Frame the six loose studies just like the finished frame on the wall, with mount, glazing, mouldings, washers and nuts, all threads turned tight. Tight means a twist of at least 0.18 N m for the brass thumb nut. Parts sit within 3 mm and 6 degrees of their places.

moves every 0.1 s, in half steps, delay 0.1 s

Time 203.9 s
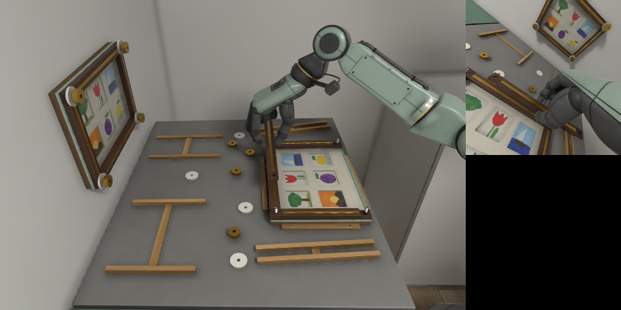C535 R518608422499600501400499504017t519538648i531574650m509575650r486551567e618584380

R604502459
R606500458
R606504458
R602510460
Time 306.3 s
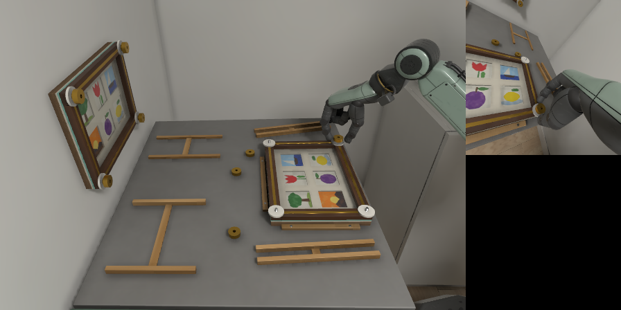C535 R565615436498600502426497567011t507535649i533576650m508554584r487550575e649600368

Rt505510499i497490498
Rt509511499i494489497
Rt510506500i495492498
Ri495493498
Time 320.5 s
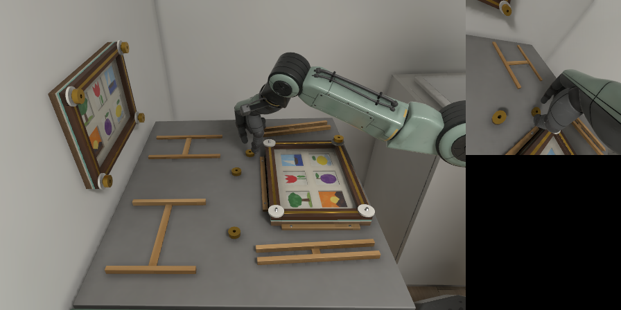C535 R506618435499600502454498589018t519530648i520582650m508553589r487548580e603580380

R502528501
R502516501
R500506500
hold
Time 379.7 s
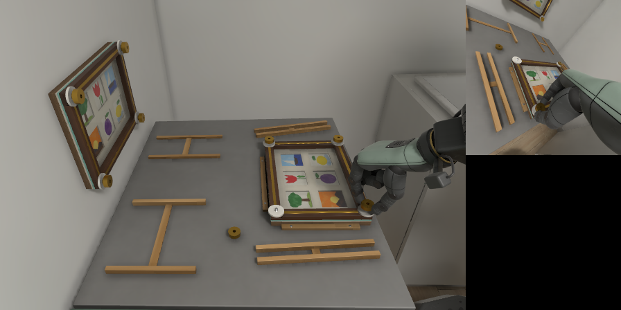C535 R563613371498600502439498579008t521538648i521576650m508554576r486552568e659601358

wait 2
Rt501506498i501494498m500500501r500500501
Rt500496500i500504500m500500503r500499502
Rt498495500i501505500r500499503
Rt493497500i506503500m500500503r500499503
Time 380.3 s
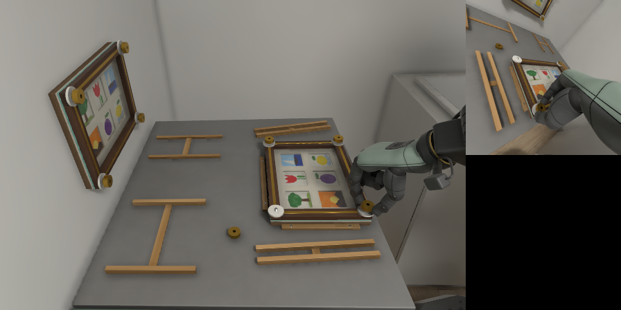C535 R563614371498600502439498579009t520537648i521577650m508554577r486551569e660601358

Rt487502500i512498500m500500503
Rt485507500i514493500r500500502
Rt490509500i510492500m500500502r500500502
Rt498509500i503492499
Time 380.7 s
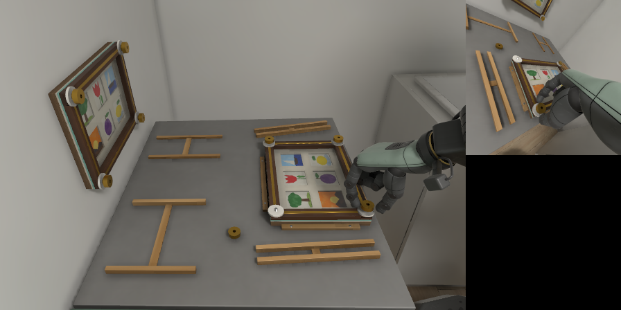C535 R563614371498600502439498579007t505538649i535575650m508554581r486550572e660601358

Rt506510499i497490498m500500501r500500501
Rt509511499i494489497m500500501r500500501
Rt510507499i495493498
Ri495493498m500500501
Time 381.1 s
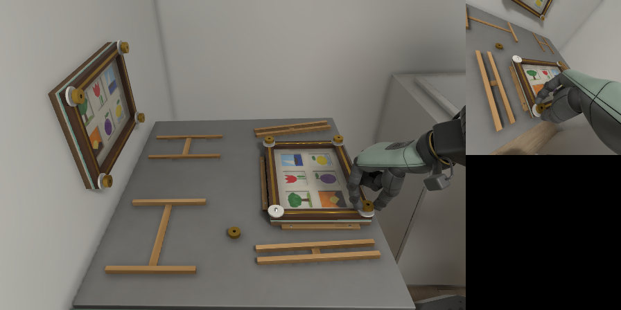C535 R563614371498600502439498579000t506545649i535569649m508554582r486550574e660601358

Rt510506499i495493498
Rt511506498i495493497r500500501
Rt512507498i494493497
Rt513508497i494493496m500500501
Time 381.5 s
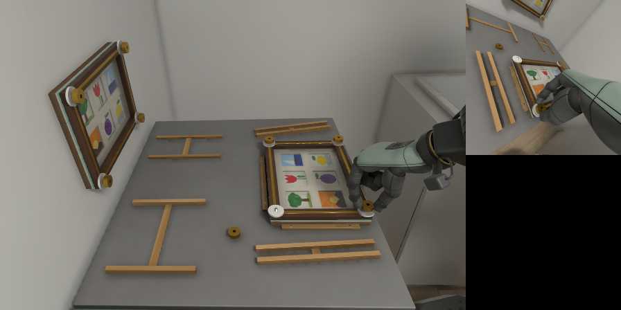C535 R563614371498600502439498579002t509541649i531572650m508554583r486550574e660601358

Rt512509497i494492496
Rt511511497i495490497
Rt510512497
Rt504500500i497501500
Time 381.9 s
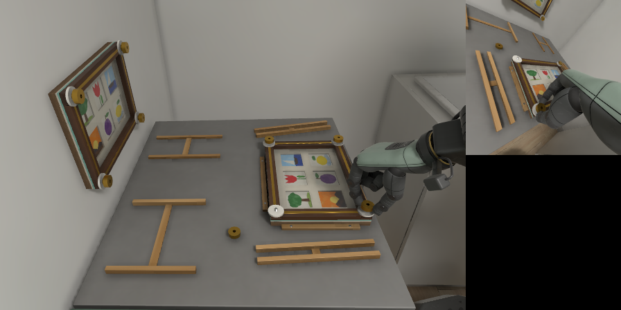C535 R563614371498600502439498579008t516538649i523576650m508554584r486550575e660601358

Rt503497499i499503499
R498500499t501496499i500504499
Rt497498500i504502500
Rt490501500i510499500
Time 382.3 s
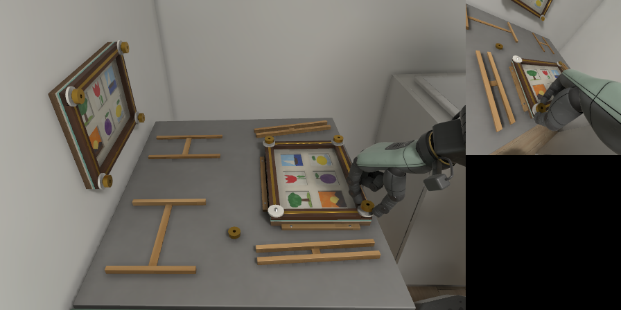C535 R563614371498600502439498579013t520535648i521579649m508554584r486550575e660601358

Rt485506500i514495500
Rt486508500i512492500
Rt494508500i505492500
Rt503510499i498491498
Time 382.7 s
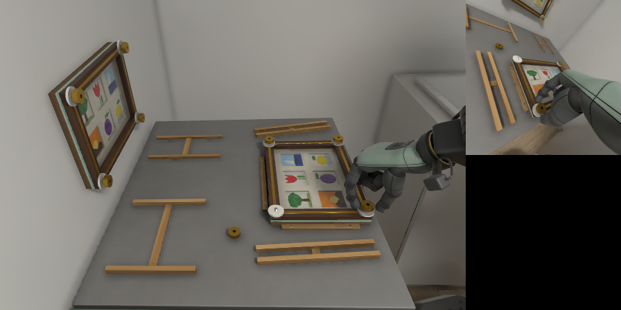C535 R563614371498600502439498579007t505539649i536575650m508554584r486550575e660601358

Rt509511499i495489497
Rt511508500i495492498
hold
Rt510507499i495493498
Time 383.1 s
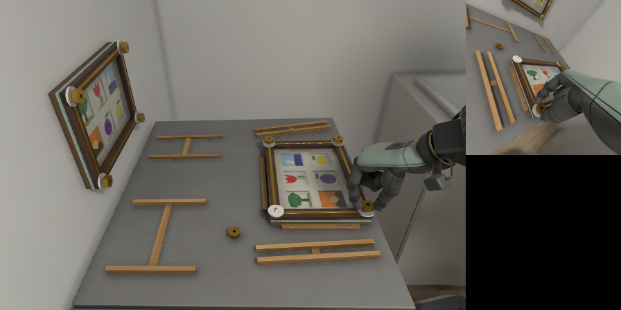C535 R563614371498600502439498579000t506544649i535570650m508554584r486550575e660601358

Rt511507498i495493497
Rt512507498i494493497
Rt513508497i494492496
Rt513509497i493492497
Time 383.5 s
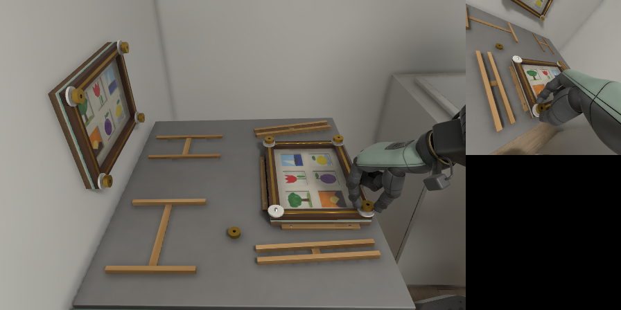C535 R563614371498600502439498579003t509541649i531572650m508554584r486550575e660601358

Rt512511496i494490496
Rt510512496
Rt503500500i497500500
Rt501498500i498503500
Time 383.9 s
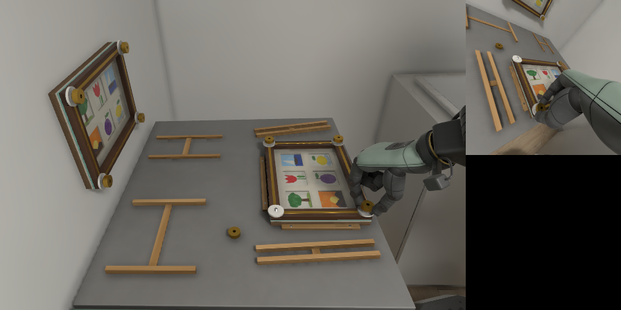C535 R563614371498600502439498579008t519538649i522575650m508554584r486550575e660601358

Rt501496500i500505500
Rt499497499i502503499
Rt493499500i508501500
Rt486504500i512496500
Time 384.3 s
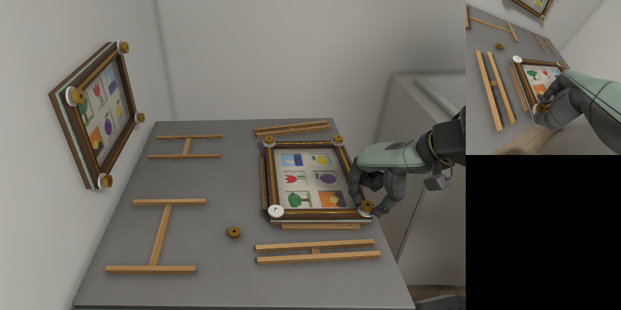C535 R563614371498600502439498579014t520534649i522580650m508554584r486550575e660601358

Rt485508500i514493500
Rt491509500i509492500
Rt499509499i501492499
Rt507511499i495489498
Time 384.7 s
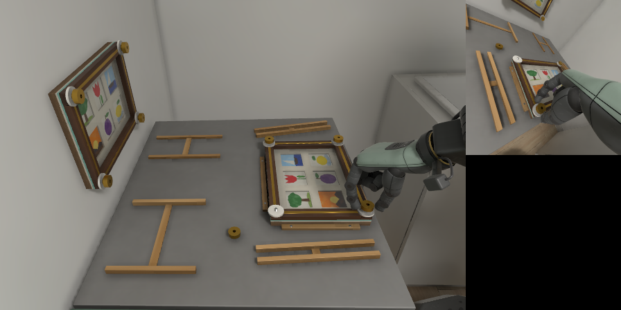C535 R563614371498600502439498579004t503540649i538574650m508554584r486550575e660601358

Rt509511499i493489497
Rt510507500i495493498
Rt510506499
Rt511506498i496494497
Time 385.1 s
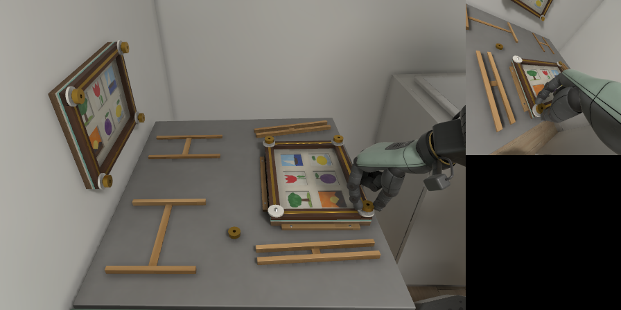C535 R563614371498600502439498579000t506544649i534569650m508554584r486550575e660601358

Rt511507498i495494497
Rt512508498i494493497
Rt512509497i494492497
Rt511510497i494491497
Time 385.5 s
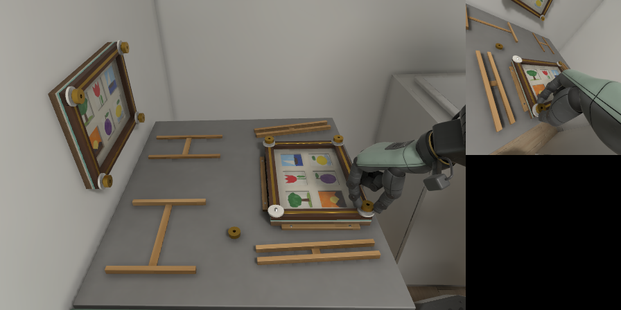C535 R563614371498600502439498579005t512540649i528573650m508554584r486550575e660601358

Rt510511496i495490496
Rt509512496
Rt504499500i498502500
Rt502496500i500505500
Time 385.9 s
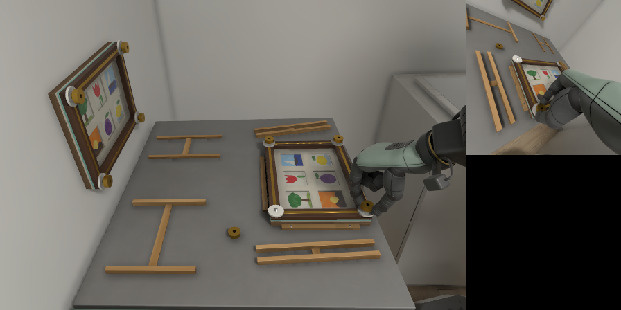C535 R563614371498600502439498579008t519538649i521576650m508554584r486550575e660601358

Rt501496500
R500500500t495498500i505502500
Rt488502500i511498500
Rt485506500i514494500
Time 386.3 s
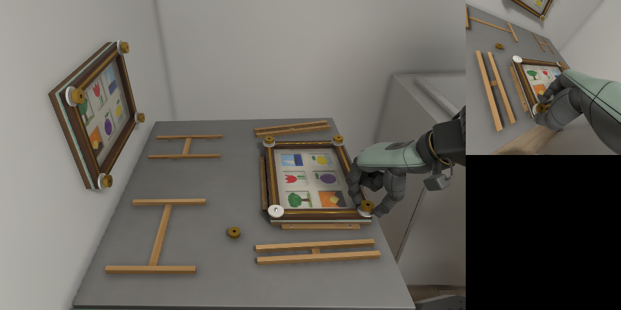C535 R563614371498600502439498579014t517534649i524580650m508554584r486550575e660601358

Rt487508500i511493500
Rt496509499i504492499
Rt505511499i498490498
Rt509512498i494488497
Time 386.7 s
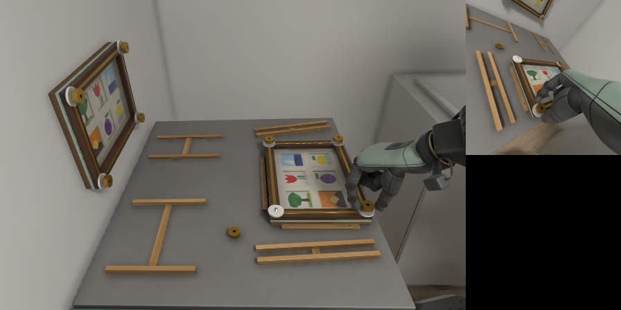C535 R563614371498600502439498579000t503543649i537571650m508554584r486550575e660601358

Rt510507499i495492498
Rt510506499i495493498
Rt510506499i495493497
Rt511506499i494494497
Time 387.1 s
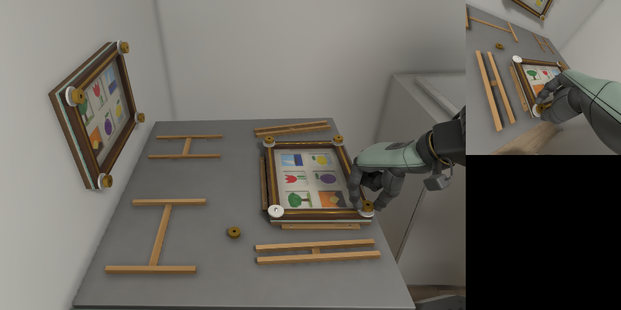C535 R563614371498600502439498579000t506543649i534570650m508554584r486550575e660601358

Rt512507498i494493497
Rt513508498i494493497
Rt513509497i495491497
Rt512511497i495490497
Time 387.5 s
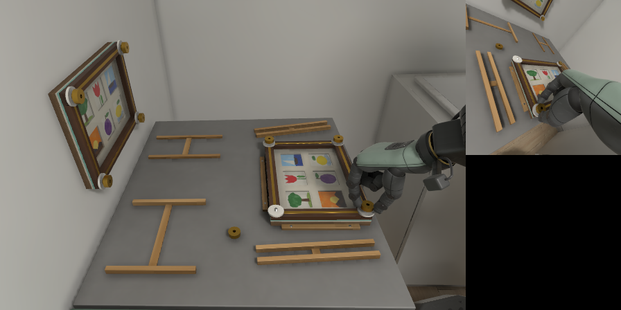C535 R563614371498600502439498579005t511539649i528574650m508554584r486550575e660601358

Rt511512496
Rt505500499i497500499
Rt502498499i499503499
Rt501496499i500504499
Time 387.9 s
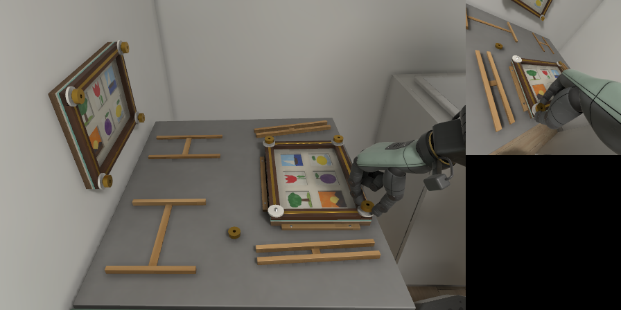C535 R563614371498600502439498579010t520536649i521577650m508554584r486550575e660601358

Rt498498500i503503500
R500500500t491500500i508500500
Rt485505500i513495500
Rt485508500i513492500
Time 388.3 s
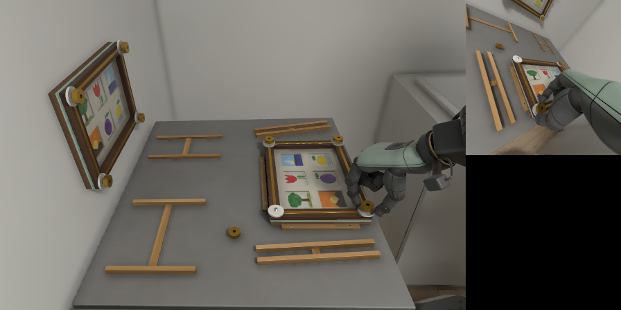C535 R563614371498600502439498579014t516534648i525580650m508554584r486550575e660601358

Rt492509500i507492500
Rt502510500i500491499
Rt508511499i495489497
Rt509511499i494490497
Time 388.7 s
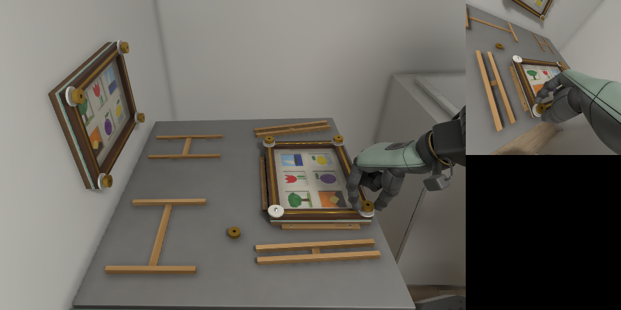C535 R563614371498600502439498579000t504544649i537570650m508554584r486550575e660601358

Rt510506499i495493498
Rt510506499i495494498
Rt511506498i495494497
Rt511507498i494493497
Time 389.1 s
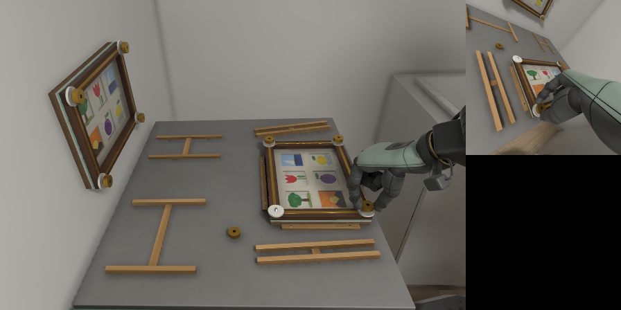C535 R563614371498600502439498579000t507543649i533570650m508554584r486550575e660601358

Rt511508497i494493496
Rt512509497i495492497
Rt511510497i495491497
Rt510511497i496490497
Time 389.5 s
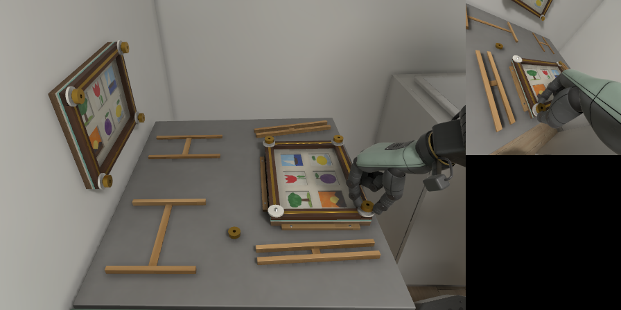C535 R563614371498600502439498579006t514539649i526574650m508554584r486550575e660601358

hold
Rt503498500i498502500
Rt501496500i499505500
Rt500496500i501505500
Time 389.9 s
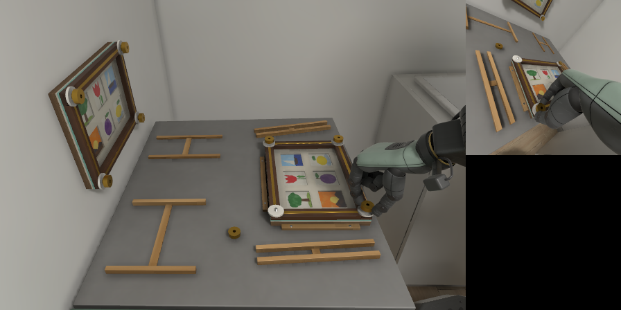C535 R563614371498600502439498579010t519536649i521577650m508554584r486550575e660601358

Rt494499500i507502500
Rt488503500i512497500
Rt485507499i514493499
Rt489508499i509492499
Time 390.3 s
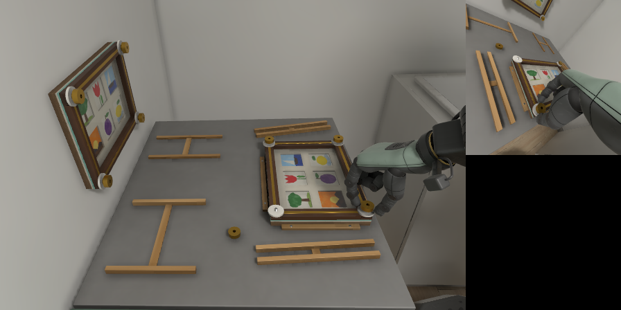C535 R563614371498600502439498579013t513535649i528579650m508554584r486550575e660601358

Rt497509499i502492499
Rt505510499i496490498
Rt509511499i494489498
Rt510507500i495493498
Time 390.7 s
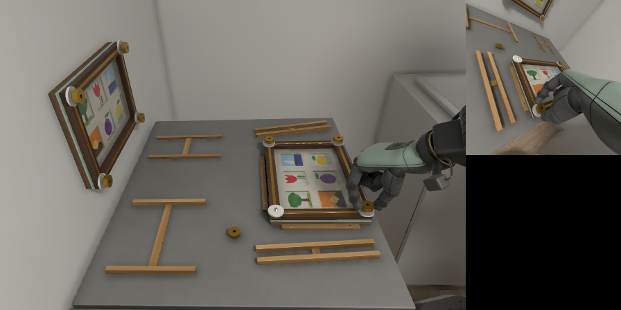C535 R563614371498600502439498579000t505545648i535569649m508554584r486550575e660601358

Rt510506500
Rt511506499i496494497
Rt511507498i495493497
Rt512507498i494493497
